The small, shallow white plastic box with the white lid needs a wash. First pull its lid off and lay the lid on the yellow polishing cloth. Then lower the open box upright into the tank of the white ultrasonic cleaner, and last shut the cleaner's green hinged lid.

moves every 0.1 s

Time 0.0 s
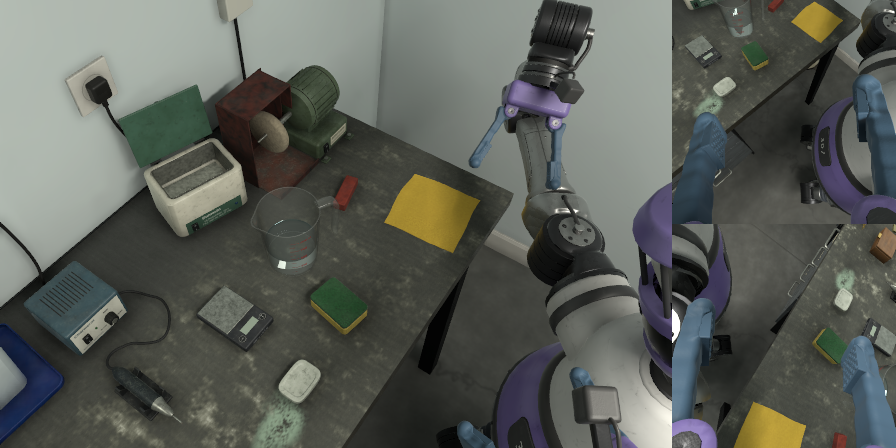C553 R563655391473568432404488526100e593687466 L543632299486560578591476535100e554662206

hold
R500498500e500498500 L500498500
R500493500e500493500 L500493500e500493500
R500486500e500486500 L500486500e500486500
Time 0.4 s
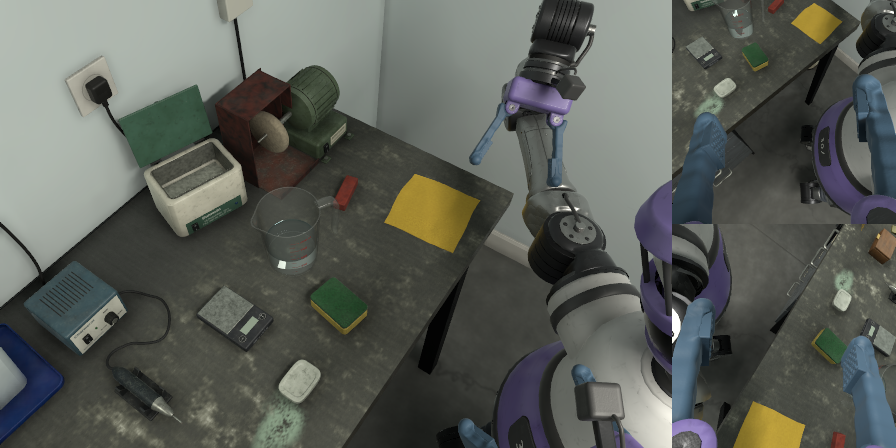C553 R563653391473568432404488526100e593686466 L543629299486560579591476535100e554660207

R500480500e497480500 L500480500e500480500
R500475500e491476500 L500475500e500476501
R500474500e489475500 L500474500e500475502
R500476500e492477500 L500477500e500477501
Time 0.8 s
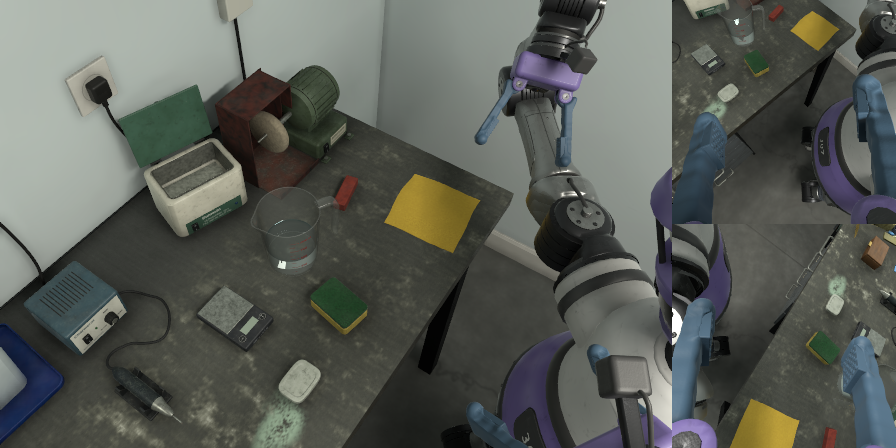C553 R563642391473568432404488526100e589676466 L543619299486560578591476535100e554650207

R500477500e496478500 L500478500e500478500
R500478500e503478500 L500479500e500479500
R500480499e505480500 L500480500e500480500
R500481499e501480500 L500480500e500480500
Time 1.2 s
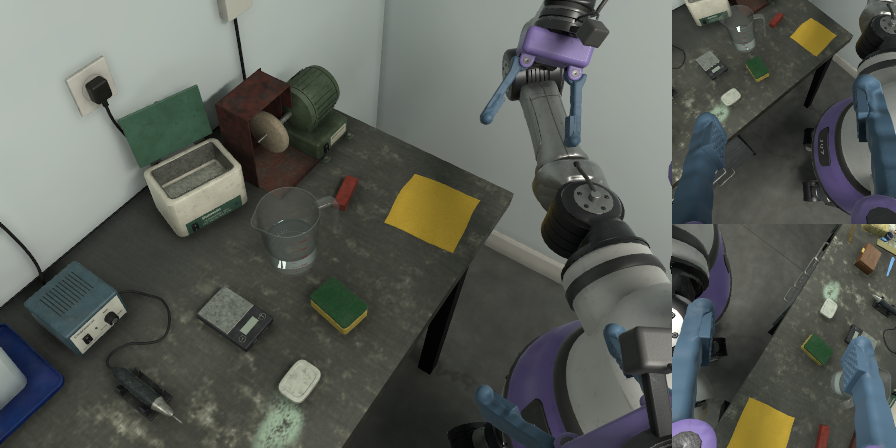C553 R563633391473568432404488526100e589666466 L543609299486560578591476535100e554641207

R500480500e499480500 L500480500e500480500
R500480500e501480500 L500481500e500480500
R500481500e505481500 L500482500e500481499
R500485500e515483500 L500485500e500484497
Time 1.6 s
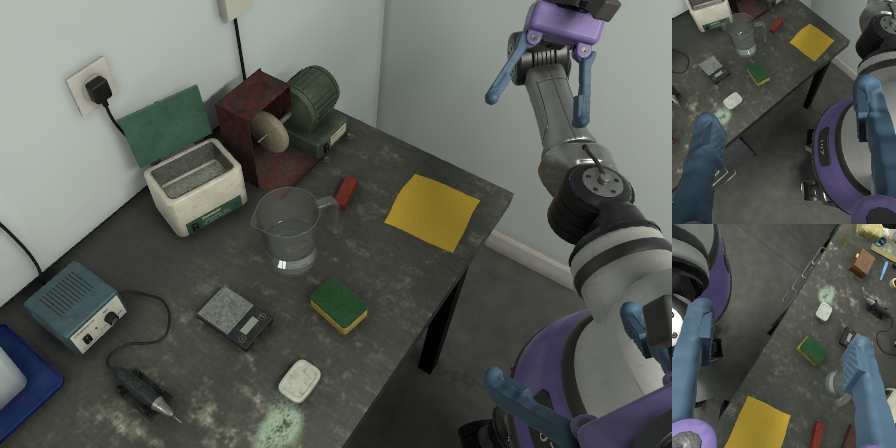C553 R563624391473568432404488526100e589658466 L543601299486560578591476535100e554632207

R500492500e514489500 L500492500e500490498
hold
hold
L499499500
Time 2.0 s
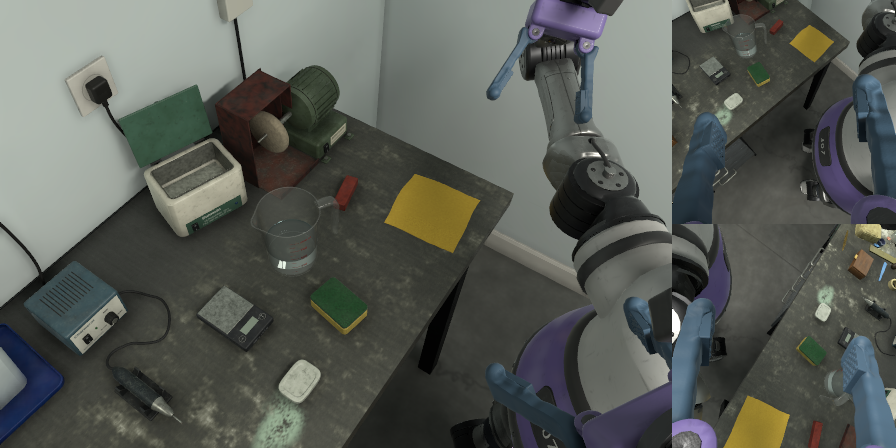C553 R563623391473568432404488526100e593655466 L543600299486560578591476535100e554630206

hold
hold
R490508496500502498500 L496511505501500505500
R478518491501505495500 L490524512501501511500
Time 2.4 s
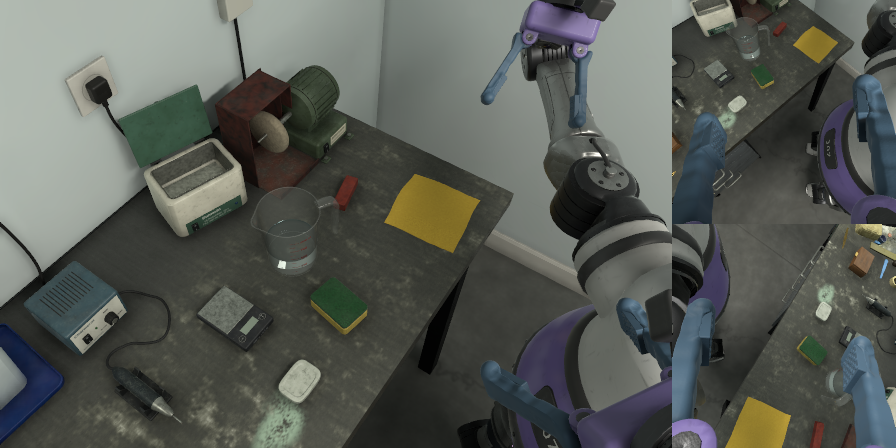C553 R560626390473569433405490528100e594655466 L542603300482559579592481535100e554631206

R468527486502508493500 L484535518502502516500
R460534483502510492500 L480543522502502520500
R456538481503510492500 L479548524503502522500
R455540481503510492500 L479550525504502523500
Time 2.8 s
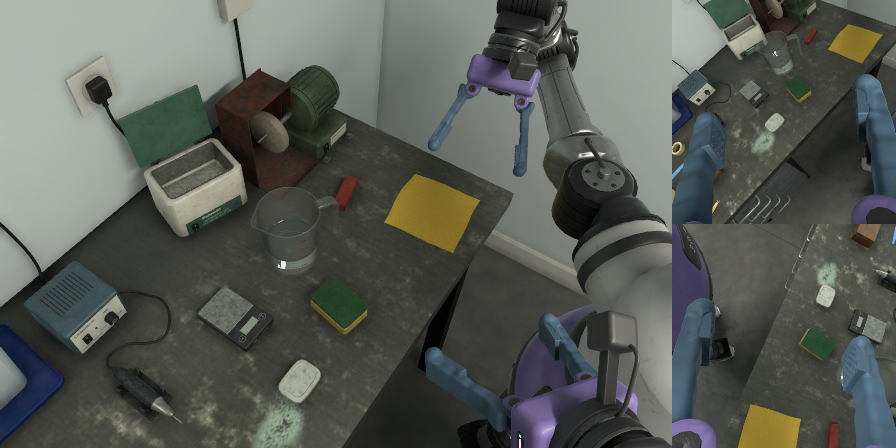C553 R543641382473575440409500541100e591653466 L533622310468548582594509532100e551644204

R455541481503510492500 L478551524504501522500
R456542480503509493500 L478552523504501520500
R457543480504508494500 L478553522505501518500
R457544481504508495500 L477553521505502516500
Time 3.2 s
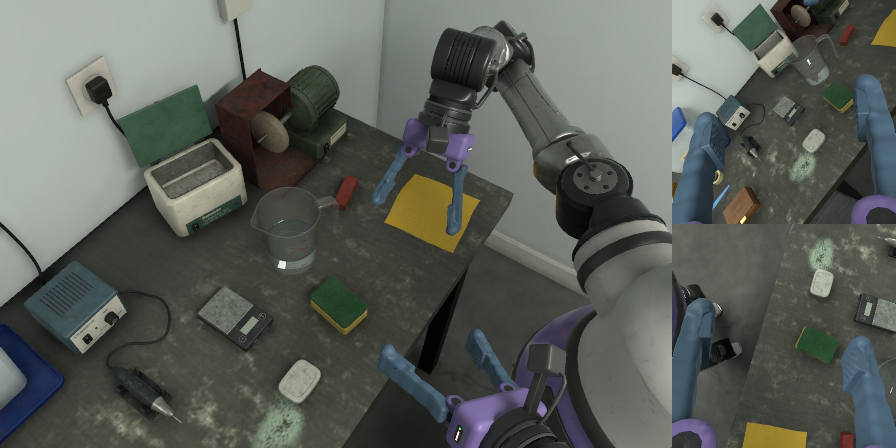C553 R524660373475581447415508552100e572656464 L523646320458532585589534531100e550664203

R458545481505507496500e455517487 L477554520506502514500
R460546481505505496500e458519483 L477555519507501511500
R461546482506503498500 L477557517507500507500
R462549482506502499500 L476557515508500503500
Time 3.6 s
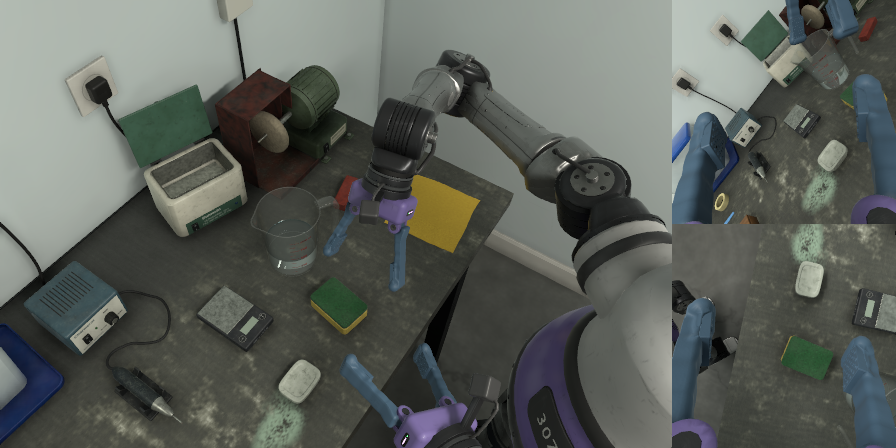C553 R507681365477586456419508558100e553665456 L513670328456517588584543534100e554688207

R464550483506501499500 L476557512509501499500e517539508
R465551483507500500500 L476558509510501496500e514527506
R467553483507499501500 L476557507511501491500
R469554484506499500500 L476556506511502486500
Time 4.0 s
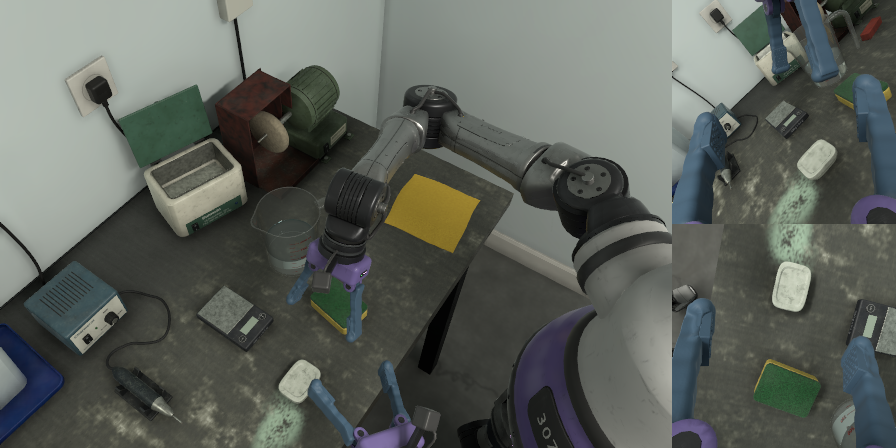C553 R492704357478591464418503558100e541675446 L503696332459506591588529538100e560702210

R473553486505500500500 L477551503511502483500
R479549488504500501500 L479545500511502483500
R487539492 L484533497508501486500
R493527495501500501500 L489521497505501490500
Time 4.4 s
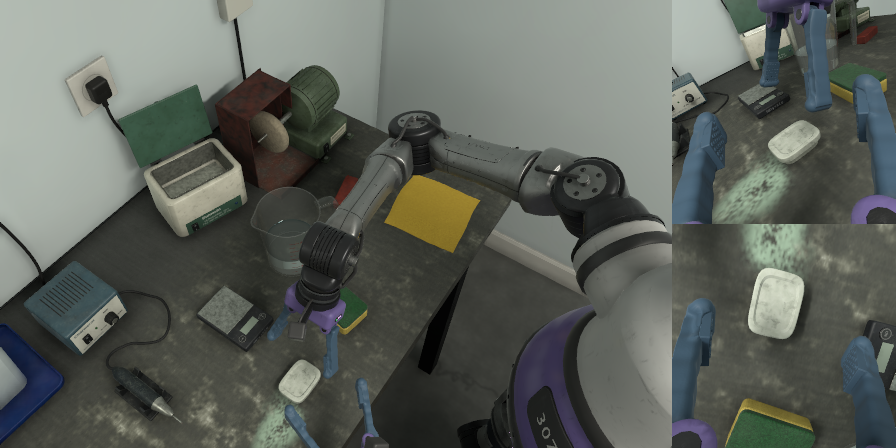C553 R484724352478592468418500557100e536684439 L494713332462502593593503538100e550689212

R498513498 L496511499
hold
hold
hold
R499500500
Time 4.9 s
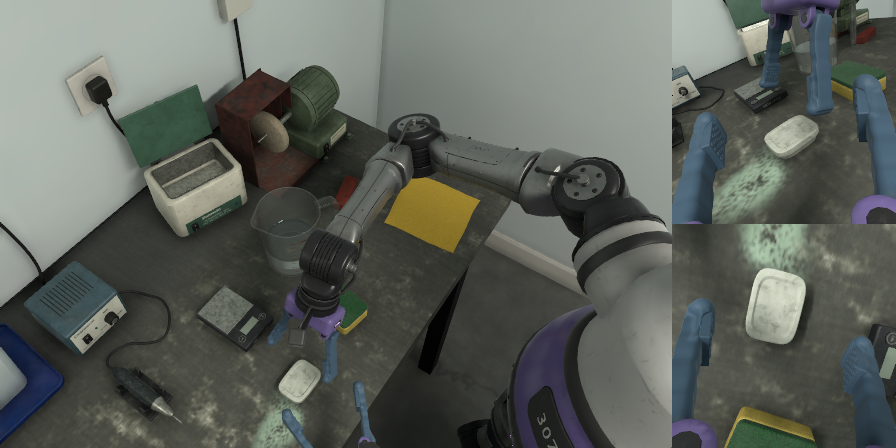C553 R484725352478592469418500557100e536686438 L494715332463502593593501537100e549687213

hold
R500507497500500500483 L500500500
R500519491
R500526489500500500474
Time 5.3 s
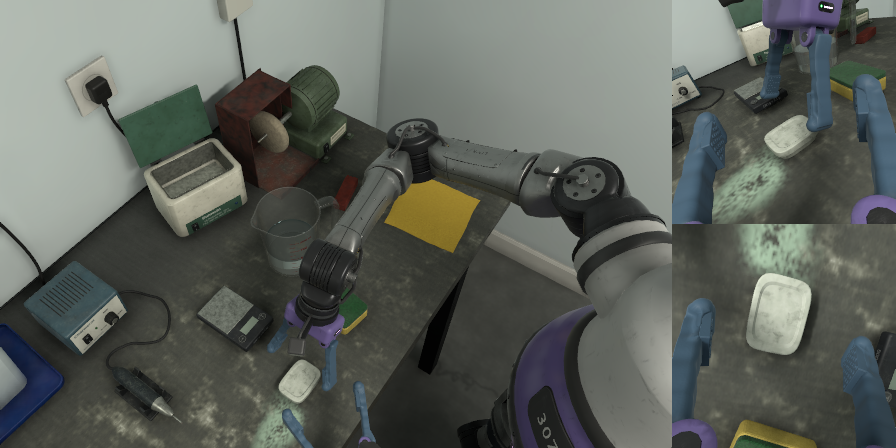C553 R484731349478592469418500557095e535688437 L494715332463502593593501537100e549687213

R499524490
R498517494
R499509497
R499504499
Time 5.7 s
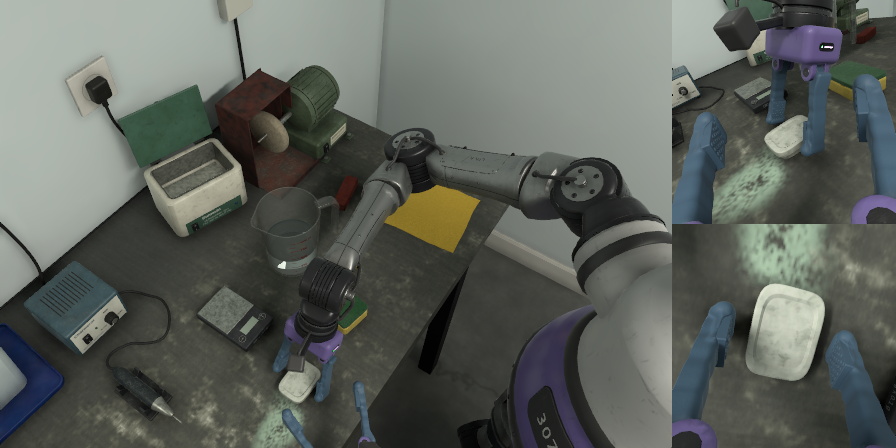C553 R484737347478592469418500557074e535691434 L494715332463502593593501537100e549687213

hold
hold
R500500500500500500477
hold
hold
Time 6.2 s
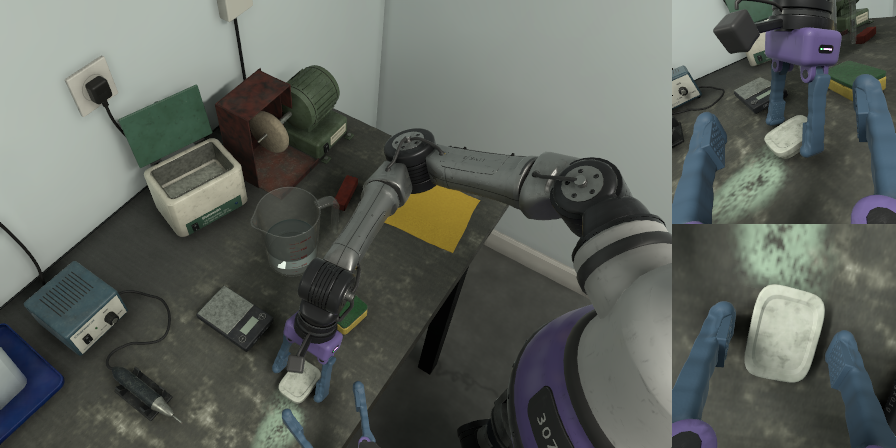C553 R483738347478592469418500557068e535691434 L494715332463502593593501537100e549687213

hold
hold
R500499500500500500495
hold
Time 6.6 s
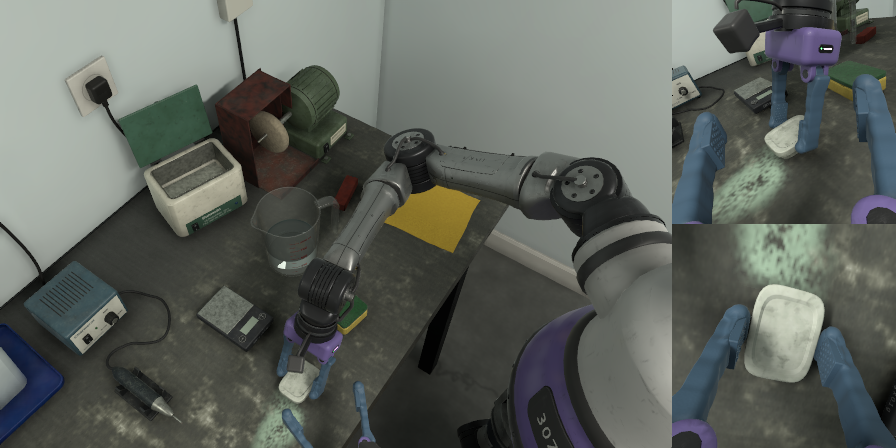C553 R483737347478592469418500557054e535691434 L494715332463502593593501537100e549687213

hold
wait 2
R502486504500501500500
R505471509500504500500 L500500503
R509461517500513500500 L501502515
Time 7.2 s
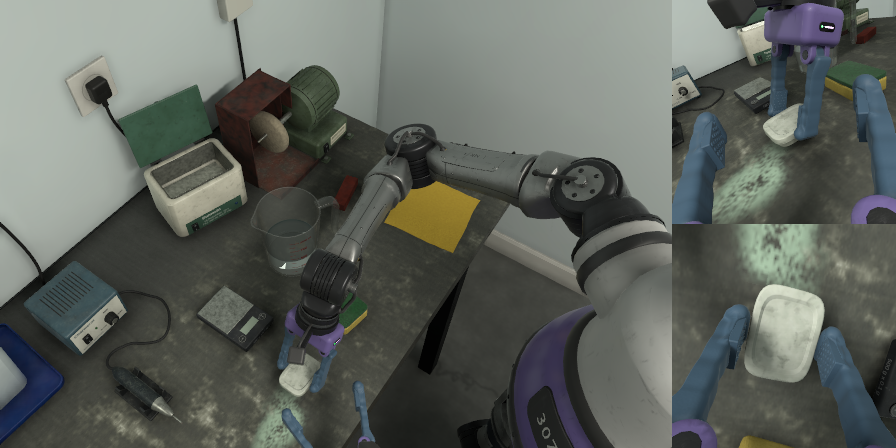C553 R484731349477592469420500560053e535689436 L494715333463502593593501537100e549688214

R511459522499523500500e507480517 L502504528e499521520
R512466527500529500500 L503505536500500499500e499526527
R512475528500530499500 L503505538e498524530
R510485523500524499500 L503505534500501500500e499520528
